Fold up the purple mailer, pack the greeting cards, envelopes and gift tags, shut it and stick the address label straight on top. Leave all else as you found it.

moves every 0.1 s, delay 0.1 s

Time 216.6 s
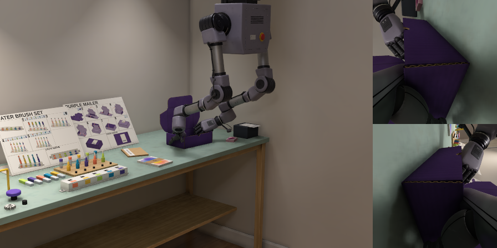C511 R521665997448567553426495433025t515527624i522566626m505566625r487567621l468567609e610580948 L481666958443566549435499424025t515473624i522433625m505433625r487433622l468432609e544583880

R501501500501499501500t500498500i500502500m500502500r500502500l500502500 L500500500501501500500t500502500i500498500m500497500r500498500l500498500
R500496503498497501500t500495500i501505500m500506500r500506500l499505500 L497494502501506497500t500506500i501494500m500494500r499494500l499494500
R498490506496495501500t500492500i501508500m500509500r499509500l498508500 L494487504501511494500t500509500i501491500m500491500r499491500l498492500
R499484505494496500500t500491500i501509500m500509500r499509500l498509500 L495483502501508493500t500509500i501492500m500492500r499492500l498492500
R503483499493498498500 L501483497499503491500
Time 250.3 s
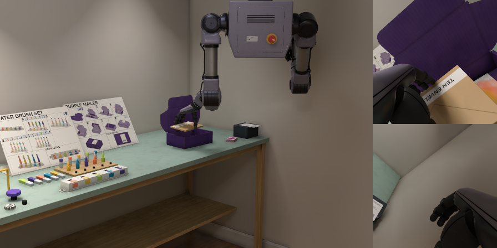C511 R652548972514592536447477581047t515516624i523577625m505578625r486578621l465578609e646574894 L503640958491599508575512435096t515514622i526391623m505391623r484392621l461401605e530584855

L517503532501506500500
L508501514
hold
L499500499500500500500
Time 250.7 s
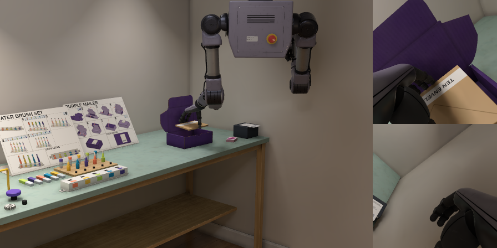C511 R652548972514592536447477581047t515516624i523577625m505578625r486578621l465578609e646574894 L509641969491599509570512430096t515514622i526391623m505391623r484392621l461401605e534584867

Lt501478505i500514504m500508502r499504501
L498505501
L495513504501500500500
L494518506501500501500i500513504m500507501r499502501
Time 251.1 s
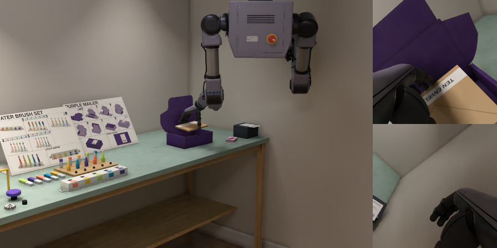C511 R652548972514592536447477581047t515516624i523577625m505578625r486578621l465578609e646574894 L508643970491599509570512430096t515514622i526391623m505391624r484393621l461401605e534584867

L493519506i500513504r499501501
L495520504501499500500i500513504r499502501
L497523502i500514504r499503501
L500525501i500514504r499503501
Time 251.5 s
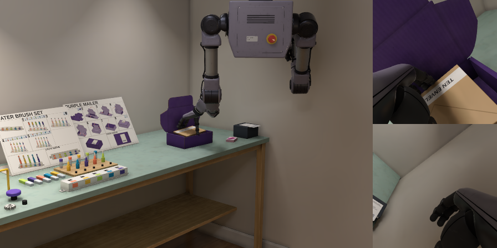C511 R652548972514592536447477581047t515516624i523577625m505578625r486578621l465578609e646574894 L506652972491599510571513430096t515514622i526391623m505391624r484393621l461401605e531584872

L500524501i500514504r499503501
L500521500t501476504i499514504m500509502r500503501
L500515500t500486500i499509501m500507501l501503501
L500509499t500489500r500501500
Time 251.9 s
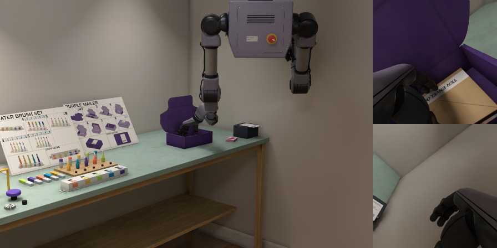C511 R652548972514592536447477581047t515516624i523577625m505578625r486578621l465578609e646574894 L506661973490599510571514430075t514493627i525407628m505400626r484397623l461401605e531583876

L500500499
Lt503488500i500502500m500502500
Lt502490499i500502500m500502500r500501500
L499500500m500502500l500501500
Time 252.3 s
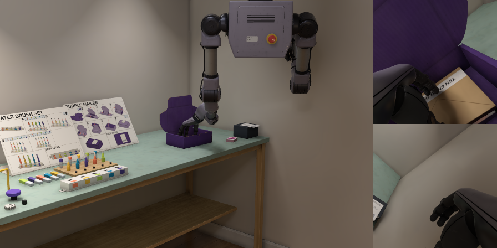C511 R652548972514592536447477581047t515516624i523577625m505578625r486578621l465578609e646574894 L506661973491599509571513430061t515484627i524413628m505405626r484397623l462407608e531583877

Lt501496499l500500501
Lt500527497i501488498m500496499r500504499l499495498
Lt500532496
Lt500532495
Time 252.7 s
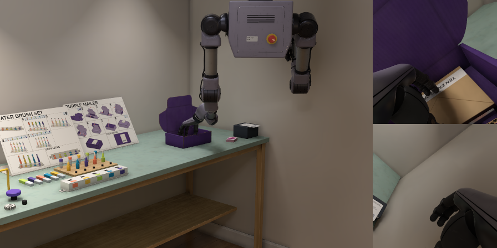C511 R652548972514592536447477581047t515516624i523577625m505578625r486578621l465578609e646574894 L506661973491599510571513431074t515494626i525408627m505404625r485401622l462405607e531583877

R501503499t500498500i500502500m500501500r500501500l500501500 L500499500t500507499i500496499r500499500
R506519493498500501500t500495500i500505500m500505500r500505500l499504500 L500493500t500500501i500495499m500496500r500495500l499497499
R511536487496501502500t500492500i501508500m500508500r499508500l499507500 L500485500t500499500i501493499m500492500r499493500l499495497
R514544484495501502500t500490500i501510500m500510500r499510500l498509500 L498473501500501501500t500505498i501491497m500490499r499491498l498492495
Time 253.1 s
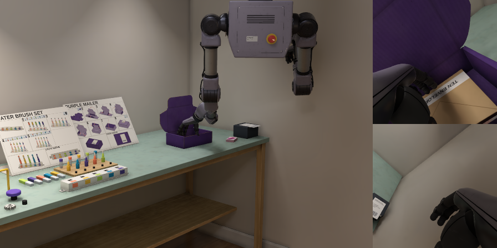C511 R654553970513593534447478582053t515513624i524581625m505581625r486581622l465581609e648575891 L505658973491599510571514430096t515511623i525399625m505399625r484399622l461403606e531583876

R513544484496501502500t500492500i501508500m500508500r499508500l499507500 L496462503t500508496i501490496m500489497r499490496
R513544485496501502500 L502458498t500507496m500493496
R514543484496501502500l500501500 L509460491500501501500
R514543484496501502500 L513461494501508503500t500502499i500499499
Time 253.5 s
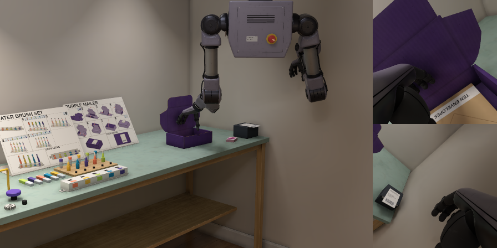C511 R659573963511596527449482584071t515504624i524590625m505590625r485590622l463588609e662580870 L506642972490599511570515430096t515518619i527388621m505388622r483388618l460398603e531584871

R513544484496501502500 L513460500501515504500m500499500r500499500
R514545484496501502500 L512459504501518504500
R514543485495502502500 L513460504501518505500
R514544485495502502500 L514459503501519505500
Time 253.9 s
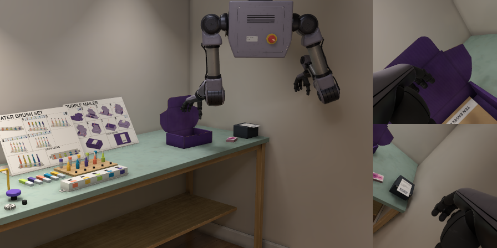C511 R666593956508598520451486586072t515504624i524590625m505590625r485591622l463590609e672579853 L511624972487598515552520417096t515519619i527388621m505386621r483386618l460398603e535584864

R513544484496501502500 L512459503501519505500
R513543484496501502500 L512460503501518504500
R514544484496501502500 L513459504501518504500
R514544485496501502500 L512459504501519505500
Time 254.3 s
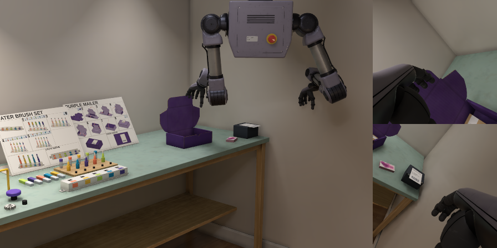C511 R671612949505599513453491588072t515504624i524590625m505590625r485591622l463590609e677576843 L517606974485597521525524406096t515519619i527388621m505386621r483386618l460398603e538584863

R513543485496501502500 L512460504501518505500
R514544484495501502500 L512458504501518504500
R514544484495501502500 L512459503500519504500
R513543485496501502500 L512460503500519504500
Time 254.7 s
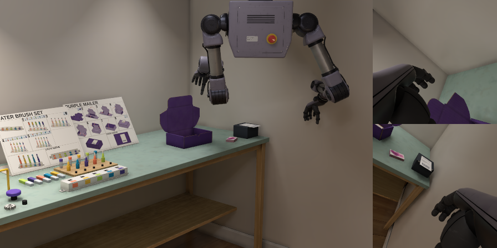C511 R677632942502600506455496589072t515504624i524590625m505590625r485591622l463590609e678575839 L523588975485595527496526404096t515519619i527388621m505386621r483386618l460398603e540584868

R512541485496501502500 L512459504501518504500
R508524491 L511460504501518504500
L512458504501519504500
L511460504501518504500
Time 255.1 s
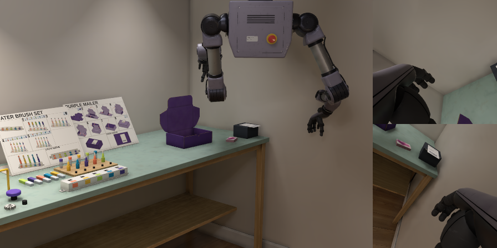C511 R681646936499600502456498590072t515504624i524590625m505590625r485591622l463590609e678575839 L528570977486594533466527410096t515519619i527388621m505386621r483386618l460398603e538582879

L511460504500518504500
L512458504500518504500
L511461504501517504500
R500500500 L506478502500510502500
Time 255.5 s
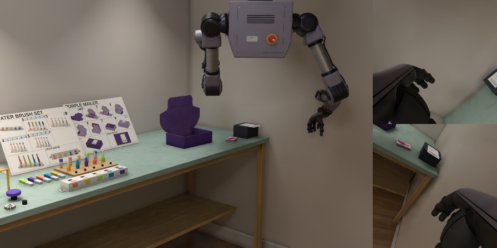C511 R681645937500600502456498590072t515504624i524590625m505590625r485591622l463590609e678575839 L534551979490592538441525423096t515519619i527388621m505386621r483386618l460397603e534577895

L501492501
hold
L500501500500500500500
hold
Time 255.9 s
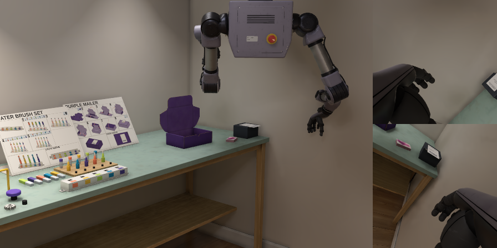C511 R681645936500600502456498590072t515504624i524590625m505590625r485591622l463590609e678575839 L534548979491592538436524427096t515519619i527388621m505386621r483386618l460397603e532574901

hold
hold
B501501506
B504504517
B506506529
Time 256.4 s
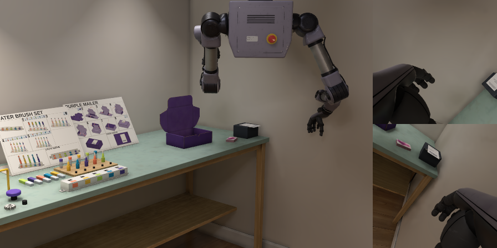C511 R681645937500600502455498589072t515504624i524590625m505590625r485591622l463590609e678575840 L534548979490592538437524426096t515519619i527388621m505386621r483386618l460397603e531574901

B508508540
B510511550
B512513558
B514515567
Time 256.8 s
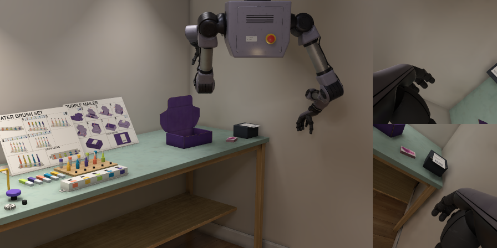C511 R666645951500600501445499584072t515504624i524590625m505590625r485591622l463590609e674575854 L515548976486592537446524420096t515519619i527388621m505386621r483386618l460397603e522574898

B514516572
B514516574
B515516576
B515516575
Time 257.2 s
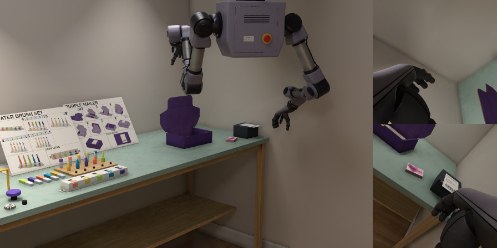C511 R635645973499600501428499570072t515504624i524590625m505590625r485591622l463590609e664575880 L482548964479592533464524410096t515519619i527388621m505386621r483386618l460397602e505574889

B515517574
Ll499497498 B514516569
L500500500 B512513562
B510511554
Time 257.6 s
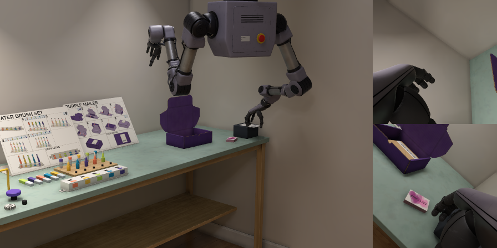C511 R597645988499600501414499552072t515504624i524590625m505590625r485591622l463590609e647575903 L451548945472592527486524404096t515519619i527388621m505386621r483386618l460396602e490574877

Ll499497498 B509510544
L500500500 B508508535
Ll499496497 B505505524
Ll500498498 B502502512
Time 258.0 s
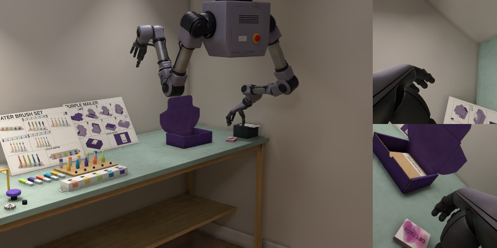C511 R573645992499600501408499539072t515504624i524590625m505590625r485591622l463590609e634575916 L434548929468592523499524403096t515519619i527388621m505386621r483386618l459393600e483574868

hold
Ll500499499
hold
hold
